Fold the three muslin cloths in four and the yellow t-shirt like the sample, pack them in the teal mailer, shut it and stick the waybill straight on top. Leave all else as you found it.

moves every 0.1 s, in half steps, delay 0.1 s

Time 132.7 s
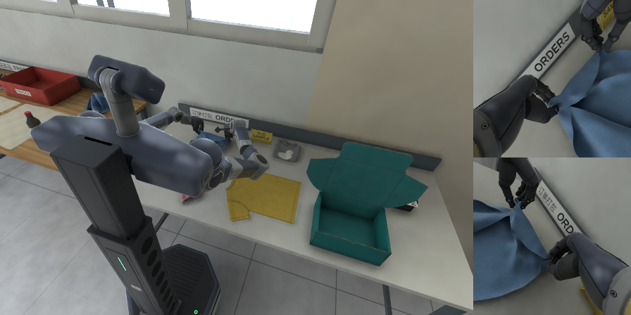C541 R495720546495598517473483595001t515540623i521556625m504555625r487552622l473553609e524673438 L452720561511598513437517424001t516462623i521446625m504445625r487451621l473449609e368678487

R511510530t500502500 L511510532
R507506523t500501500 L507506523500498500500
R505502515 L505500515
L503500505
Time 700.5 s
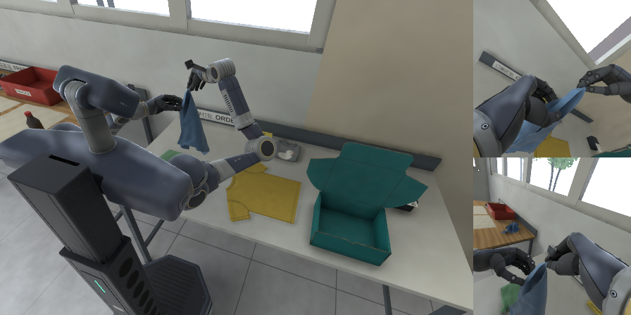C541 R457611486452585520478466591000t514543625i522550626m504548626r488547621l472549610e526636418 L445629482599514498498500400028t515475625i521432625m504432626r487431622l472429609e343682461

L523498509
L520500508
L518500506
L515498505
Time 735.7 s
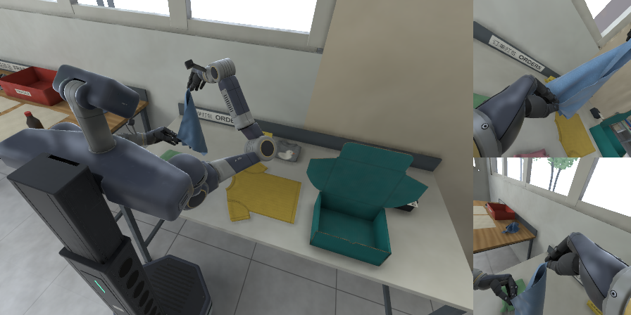C541 R457611486452585520478466591000t514543625i522550626m504548626r488547621l472549610e526636418 L435671478596518478477500403000t515459625i522449626m504450626r488453622l472451609e306661441

L486490509502484508500
L483490508502484508500
L485490505499486506500
L489492505501488504500
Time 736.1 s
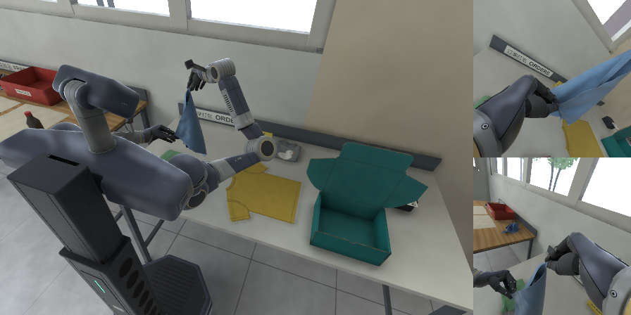C541 R457611486452585520478466591000t514543625i522550626m504548626r488547621l472549610e526636418 L432670481596525490489500401000t515459625i522449626m504450626r488453622l472451609e305660440

L493494504501492504500
L496496501
hold
hold
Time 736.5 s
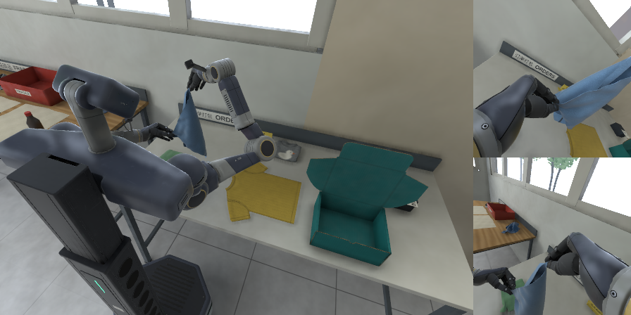C541 R457611486452585520478466591000t514543625i522550626m504548626r488547621l472549610e526636418 L430668482596527496496500400000t515459625i522449626m504450626r488453622l472451609e305659439

hold
hold
Le504528491
Le510550481
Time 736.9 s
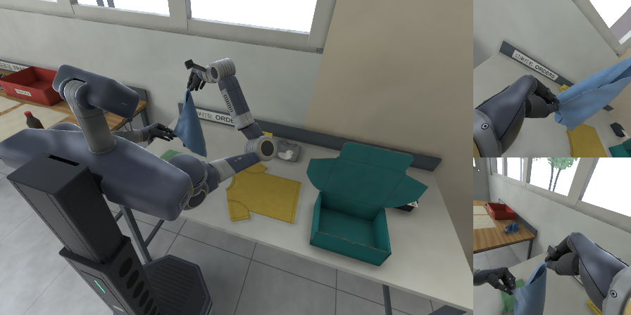C541 R457611486452585520478466591000t514543625i522550626m504548626r488547621l472549610e526636418 L430668482596527496495500400000t515459625i522449626m504450626r488453622l472451609e305661439

Le511554477
Le515554476
Le519556475
Le524558476
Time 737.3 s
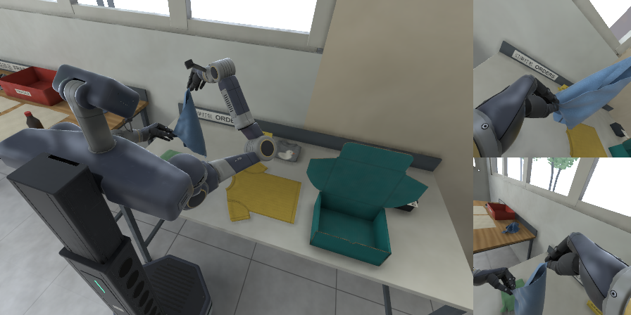C541 R457611486452585520478466591000t514543625i522550626m504548626r488547621l472549610e526636418 L430668482596527496496500400000t515459625i522449626m504450626r488453622l472451609e308673433

Le529560473
Le535564472
Le542566468
Le550566467
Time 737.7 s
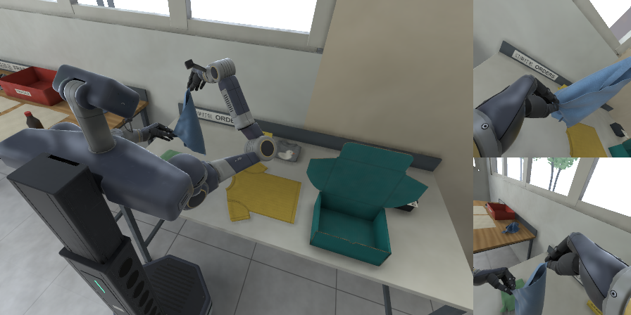C541 R457611486452585520478466591000t514543625i522550626m504548626r488547621l472549610e526636418 L430669482596527496496499400000t515459625i522449626m504450626r488453622l472451609e313683428

Le558564465
L500498498e566564465
Le554546474
hold
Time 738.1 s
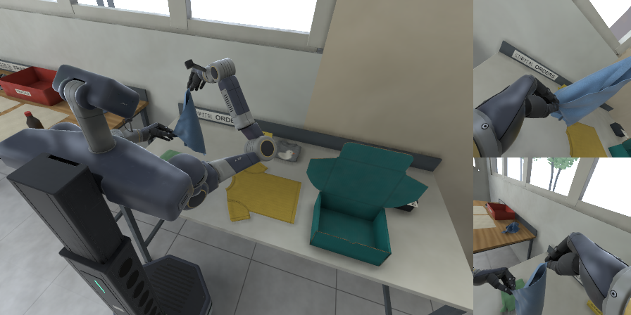C541 R457611486452585520478466591000t514543625i522550626m504548626r488547621l472549610e526636418 L430669482596527496496499400000t515459625i522449626m504450626r488453622l472451609e325698420

hold
hold
hold
hold
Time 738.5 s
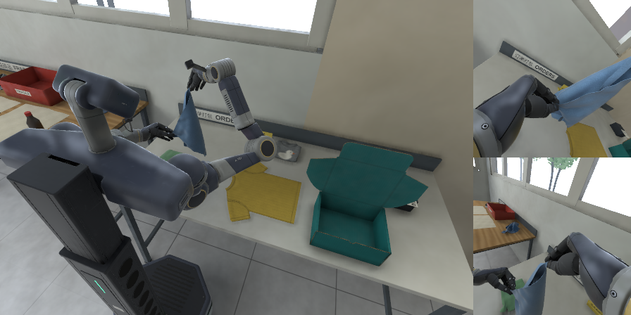C541 R457611486452585520478466591000t514543625i522550626m504548626r488547621l472549610e526636418 L430669482596527496496499400000t515459625i522449626m504450626r488453622l472451609e328700418

R499500496 L498496500502500502500
R499502496500502500500 L493494504503502503500
R499504496500506498500 L485492507503504505500
R499504494500506498500 L480488511503504505500
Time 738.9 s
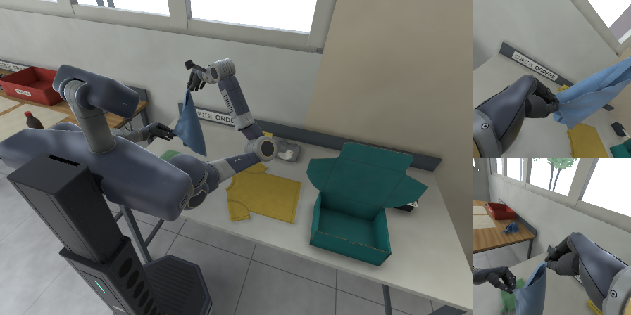C541 R457612486452585520479466592000t514543625i522550626m504548626r488547621l472549610e526636418 L429668483595529495495501400000t515459625i522449626m504450626r488453622l472451609e325698421

R499506494498508498500 L474484512504504507500
R499508494498508498500 L472482514504506509500
R497508495498508498500 L475480516504506509500
R497508495498510498500 L475480516504506507500
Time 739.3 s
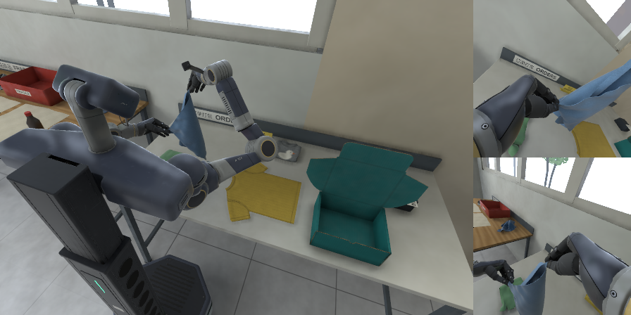C541 R456613485454586521483468593000t514543625i522550626m504548626r488547621l472549610e527636417 L424665486594535493491503400000t515459625i522449626m504450626r488453622l472451609e320692425

R498508492498510498500 L474480514504506509500
R498508492500508500500 L474478512506506509500e472458521
R498508492500508500500 L476478513506506509500
R499508494498508498500 L476478513504506509500
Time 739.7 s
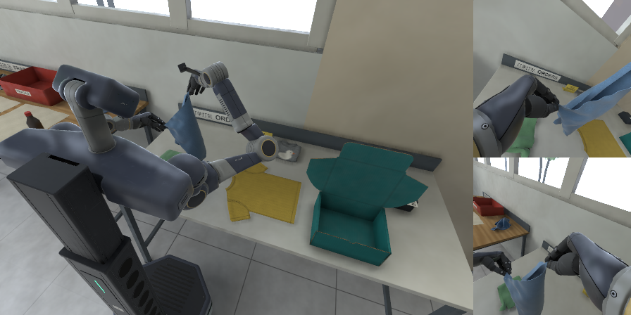C541 R456615484456587524489469594000t514543625i522550626m504548626r488547621l472549610e528635416 L419661489591541489486505401000t515458625i522449626m504450626r488453622l472451609e313683429

R499508494498510498500 L476478513504506509500
R499508494498510498500 L476478513504506507500
R499508494498508498500 L478478511504506507500
R499508494498508498500 L478476511504506509500
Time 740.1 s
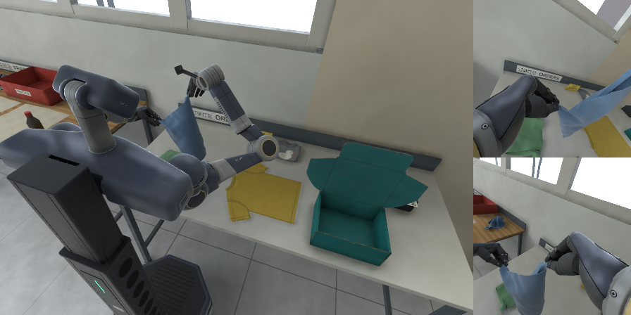C541 R456618484459588525497471596000t514543625i522550626m504548626r488547621l472549610e528634416 L413656493587548486481507402000t515458625i522449626m504450626r488453622l472451609e309675433

R499508494498510498500 L478474511506506509500
R500508492498510498500 L480474511506506509500
R498508492498508498500 L480476511504504509500
R499508494498508498500 L479476509504504509500e490466512
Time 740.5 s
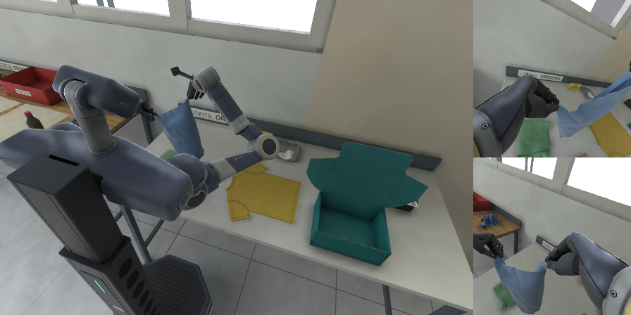C541 R456619483461588526502473596000t514543625i522550626m504548626r488547621l472549610e528633416 L408652495583554485476509403000t515458625i522449626m504450626r488453622l472451609e308671436

R499508494500508500500 L479474509506504509500
R499508494500508500500 L480472511506502509500
R499508494498510498500 L482472510506502509500
R498508492498510498500e500486498 L481470508506504509500
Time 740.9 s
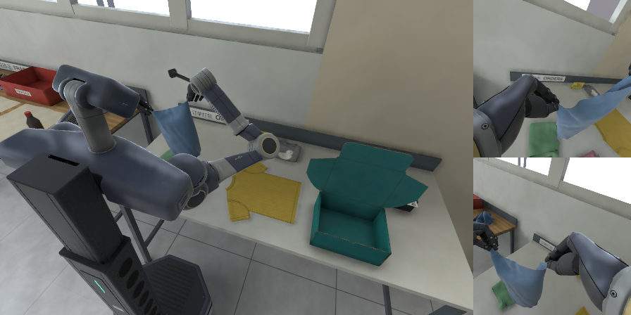C541 R455621482463589528508473596000t514543625i522550626m504548626r488547621l472549610e528632415 L403646498578560485473511404000t515458625i522449626m504450626r488453622l472451609e306664438

R498508492498508498500e500488498 L481472508504504509500
R501508494498508498500e502492498 L481472508504504509500
R499508494498508498500 L485472507506504509500
R499506494498508498500 L487476505506502507500
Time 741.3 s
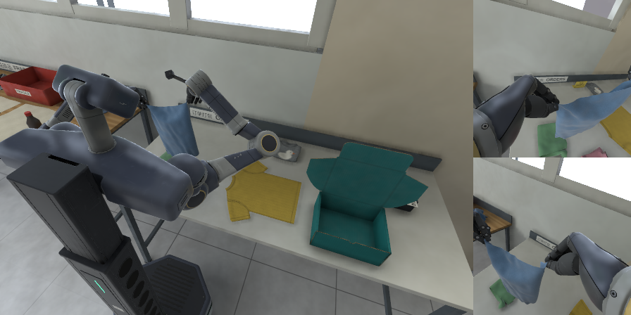C541 R455624482466590528515475596000t515543625i522550626m504548626r488547621l472549610e528629415 L399641501574566485470513406000t515458625i522449626m504450626r488453622l472451609e305657441

R499504494 L490482502503502505500
R501502496500502500500 L494488501
R502500498500502500500 L498492498500500502500
hold
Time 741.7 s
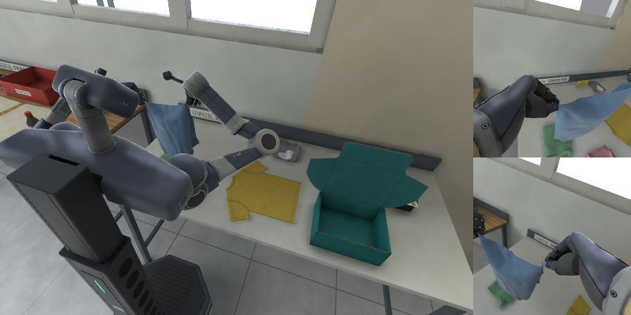C541 R455625481468590529518476595000t515543625i522550626m504548626r488547621l472549610e528628415 L397637502571569486468514406000t515458625i522449626m504450626r488453622l472451609e305654443

hold
hold
hold
hold
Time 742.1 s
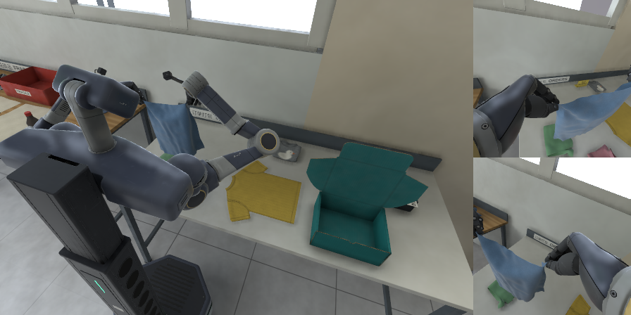C541 R455625481468590529519476595000t515543625i522550626m504548626r488547621l472549610e528628415 L396637502570570486468514406000t515458625i522449626m504450626r488453622l472451609e305653443

hold
hold
hold
hold
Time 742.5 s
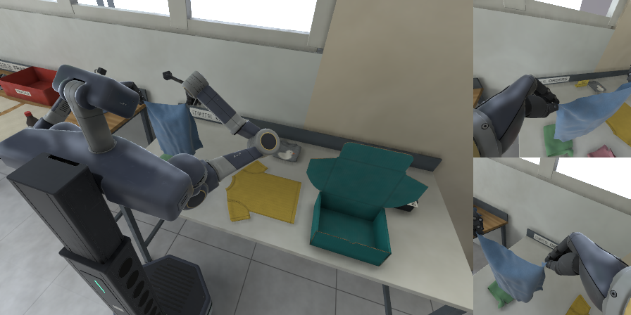C541 R455625481468590529519476595000t515543625i522550626m504548626r488547621l472549610e528628415 L396637502570570486468514406000t515458625i522449626m504450626r488453622l472451609e305653443

hold
hold
hold
hold
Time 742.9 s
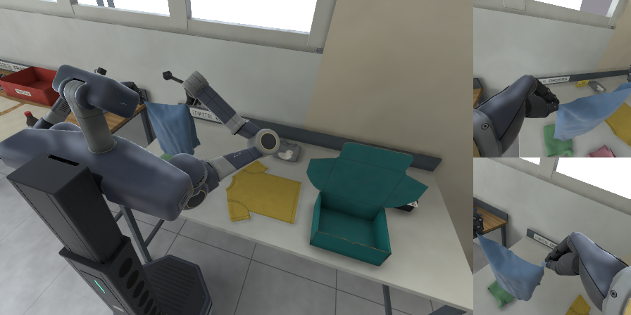C541 R455625481468590529519476595000t515543625i522550626m504548626r488547621l472549610e528628415 L396637502570570486468514406000t515458625i522449626m504450626r488453622l472451609e305653443

R501502494500502500500 L499500496502500502500
R498506492498506500500 L499502494503500505500
R498510490494510499500 L496502491504498509500
R497512488493514497500 L494502489505498511500
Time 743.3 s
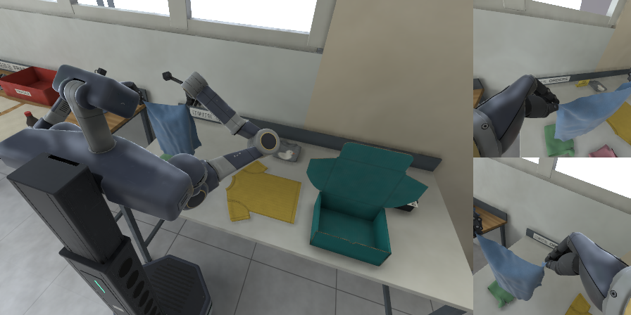C541 R455626481469590529521477595000t515543625i522550626m504548626r488547621l472549610e527628415 L396637502569571487467514407000t515458625i522449626m504450626r488453622l472451609e305653442

R495516487493516497500 L493504487506498511500e492482490
R495518485491518498500i498494498 L493504485507498513500
R495518485489520498500 L492506483507498515500
R495520485489520496500 L493506485508496517500
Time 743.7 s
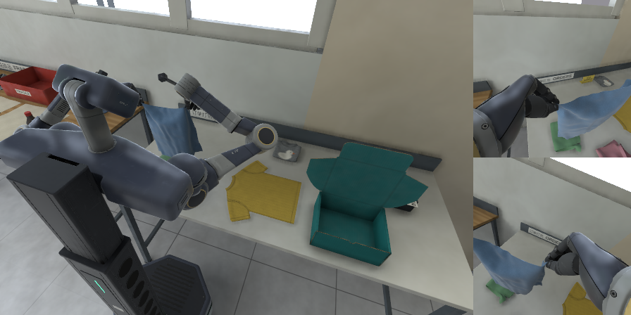C541 R454629478473593527532482593000t515543625i522550626m504548626r488547621l472549610e525623417 L394638500563577491468515407000t515458625i522448626m504450625r488453622l472451609e303649440

R497520484489518496500 L491506486507496515500
R497520484489518498500 L493506485507498515500
R495518485489520498500 L493504485507498515500
R495518485489520496500e480478513 L493504485507498515500
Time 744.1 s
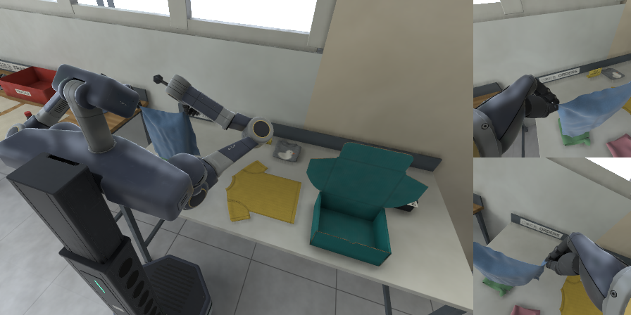C541 R453634475478595523545489589000t514543625i521551626m504548626r488547621l472549610e522619420 L392640497553584497468517407000t515458625i522448626m504450625r488453622l472451609e301646438

R495518485491518496500 L493506485507498515500
R495518485491518498500 L492506483508496517500
R497520484489518498500 L493506485507496515500e493476487
R497520486489518498500e481480508 L495506485507498515500
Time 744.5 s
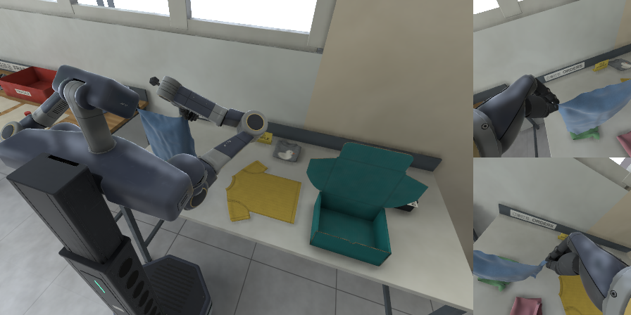C541 R452638473484597518557494582000t514543625i521551626m504548626r488547621l472549610e517615423 L390642495543590503468519407000t515458625i522448626m504450625r488453622l472451609e300642436

R497518486491518498500e483476506 L495504487507498513500
R497514488491516498500 L495504487506498511500
R498510490494510499500 L495504489504498509500
R498506492496506499500 L498502492504498507500
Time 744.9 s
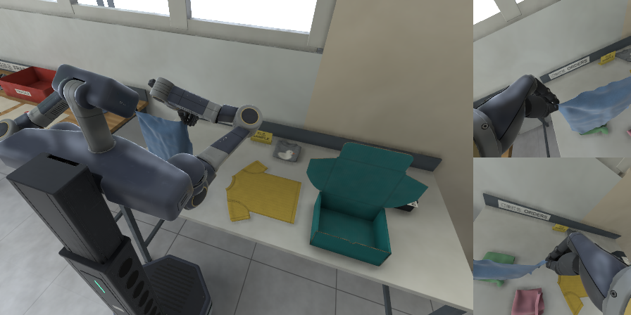C541 R451643470487598513568499573000t514543625i521551626m504548626r488547621l472549610e512612426 L387644492533594509468521408000t515458625i522448626m504450625r488453622l472451609e298637433

R501504494498504498500
hold
hold
hold
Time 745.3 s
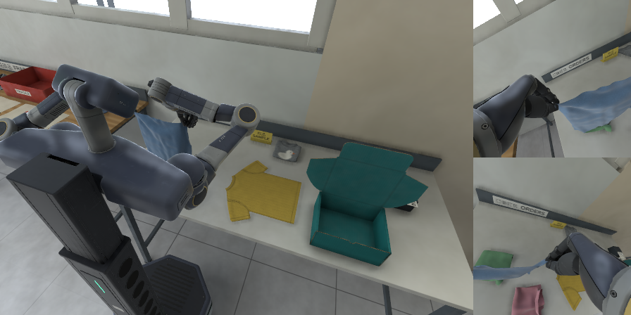C541 R451644469488599512570500572000t514543625i521551626m504548626r488547621l472549610e511611426 L387644492531594511468521408000t515458625i522448626m504450625r488453622l472451609e298637432

hold
hold
hold
hold
hold
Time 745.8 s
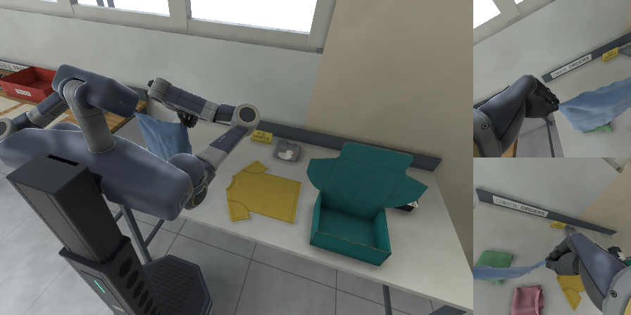C541 R451644469488599512570500572000t514543625i521551626m504548626r488547621l472549610e511611426 L387644492531594511468521408000t515458625i522448626m504450625r488453622l472451609e298637432

B497502500
B488506500
B476513500
B465519500
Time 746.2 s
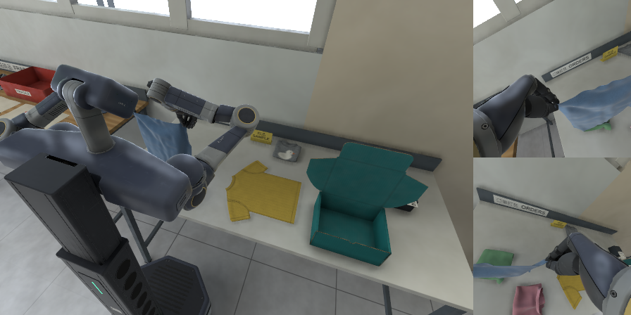C541 R449644468488599511570501572000t514543625i521551626m504548626r488547621l472549610e510611425 L386644490531595510468520408000t515458625i522448626m504450625r488453622l472451609e296637431

B456524499
B450527499
B446529500
B446529500
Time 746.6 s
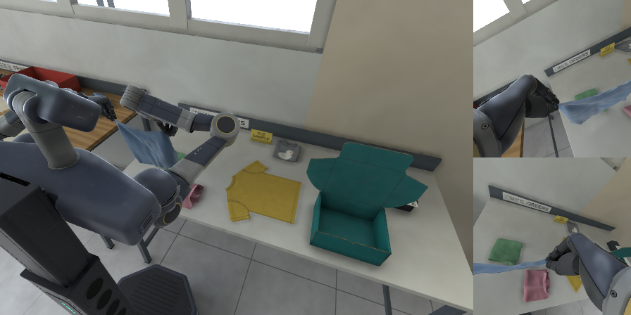C541 R428643449488599512570500572000t514543625i521551626m504548626r488547621l472549610e489611406 L365644471531594511468521408000t515458625i522448626m504450625r488453622l472451609e276637412

B448528499
B453526499
B459522500
B468517500
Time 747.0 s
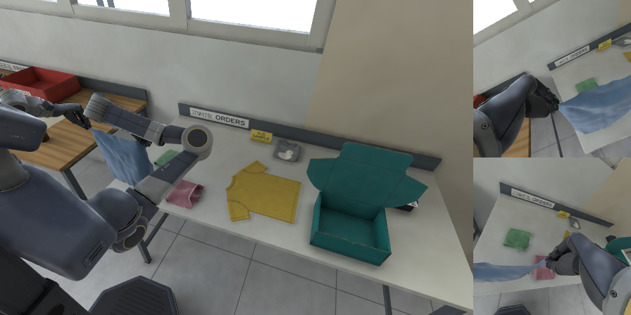C541 R412643434488599512570500572000t514543625i521551626m504548626r488547621l472549610e475611393 L349644457531594511468521408000t515458625i522448626m504450625r488453622l472451609e262637400

B480511500
B492505500
hold
hold
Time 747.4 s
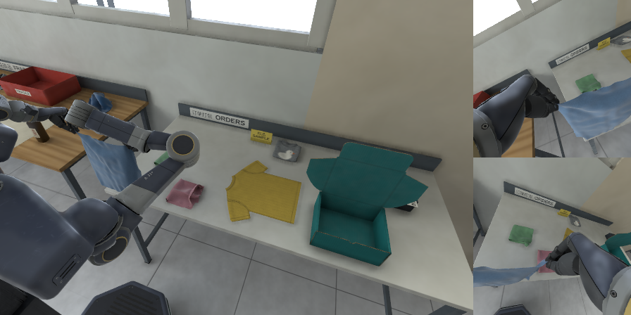C541 R406643429488599512570500571000t514543625i521551626m504548626r488547621l472549610e467612385 L343644451531594511468521408000t515458625i522448626m504450625r488453622l472451609e254637393

hold
hold
L496496491
hold
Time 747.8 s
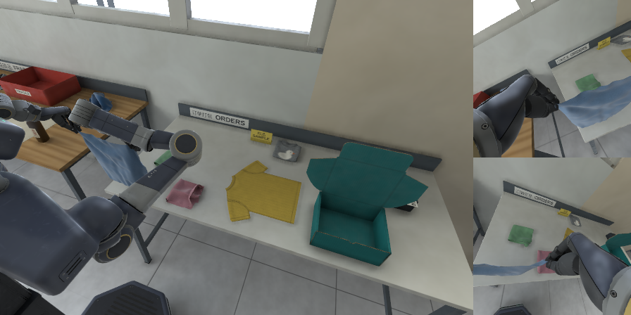C541 R406643429488599512570500571000t514543625i521551626m504548626r488547621l472549610e467611386 L343644451531594511468521408000t515458625i522448626m504450625r488453622l472451609e254637393

hold
hold
hold
hold
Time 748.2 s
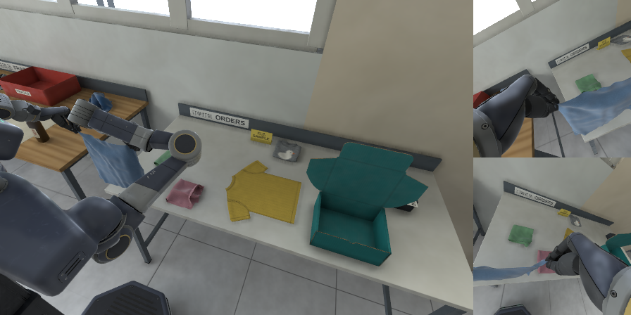C541 R407644429488599512570500571000t514543625i521551626m504548626r488547621l472549610e467611386 L344644452531594510468521408000t515458625i522448626m504450625r488453622l472451609e254637393

hold
hold
hold
hold
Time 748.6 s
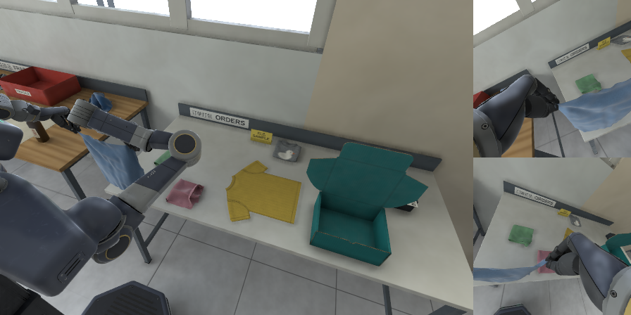C541 R407644429488599512570500571000t514543625i521551626m504548626r488547621l472549610e467611386 L343644452531594511468521408000t515458625i522448626m504450625r488453622l472451609e254637393

hold
hold
hold
hold
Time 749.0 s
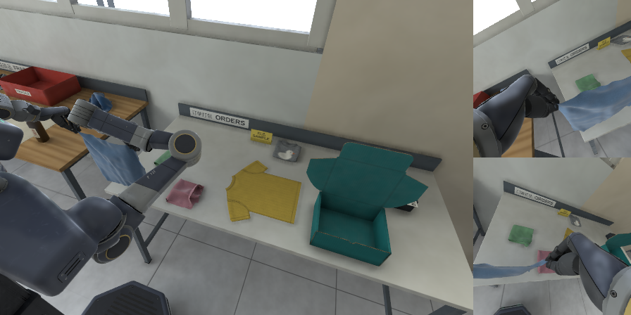C541 R407644429488599512570500571000t514543625i521551626m504548626r488547621l472549610e467611386 L343644452531594511468521408000t515458625i522448626m504450625r488453622l472451609e254637393

hold
hold
hold
hold
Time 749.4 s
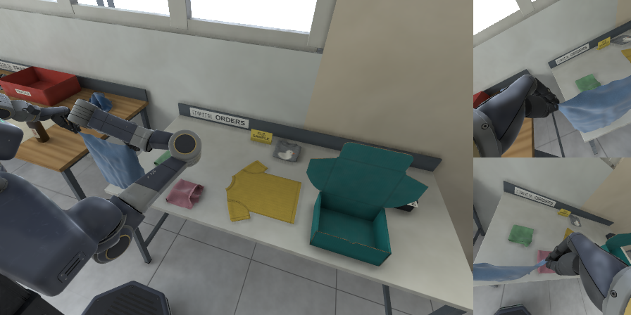C541 R407644429488599512570500571000t514543625i521551626m504548626r488547621l472549610e467611386 L343644452531594511468521408000t515458625i522448626m504450625r488453622l472451609e254637393

hold
hold
hold
hold
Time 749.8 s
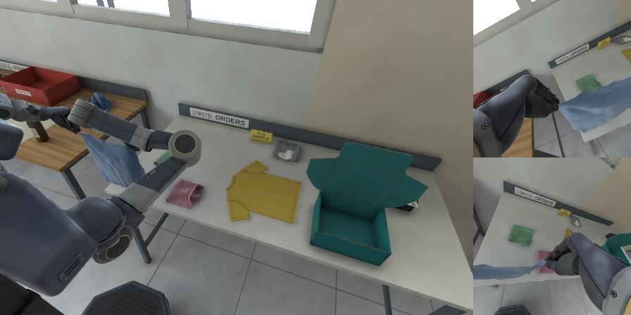C541 R407644429488599512570500571000t514543625i521551626m504548626r488547621l472549610e467611386 L343644452531594511468521408000t515458625i522448626m504450625r488453622l472451609e254637393

hold
hold
hold
hold
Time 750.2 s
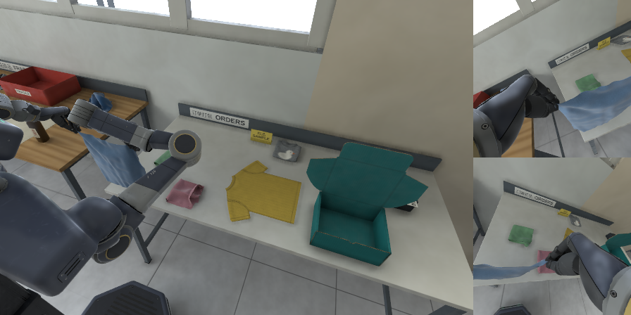C541 R407644429488599512570500571000t514543625i521551626m504548626r488547621l472549610e467611386 L343644452531594511468521408000t515458625i522448626m504450625r488453622l472451609e254637393

hold
hold
hold
hold
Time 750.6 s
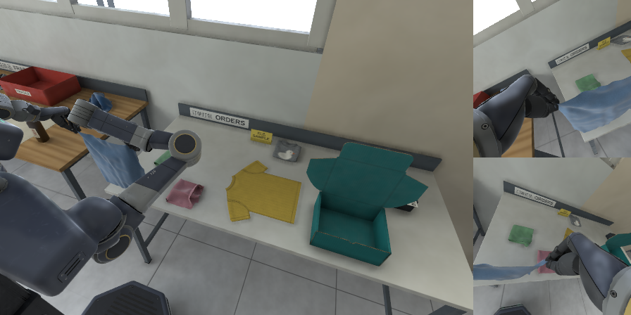C541 R407644429488599512570500571000t514543625i521551626m504548626r488547621l472549610e467611386 L343644452531594511468521408000t515458625i522448626m504450625r488453622l472451609e254637393

hold
R501502494 L501502494
R498506490500498500500 L498504490
R497510486e505496495 L497508484
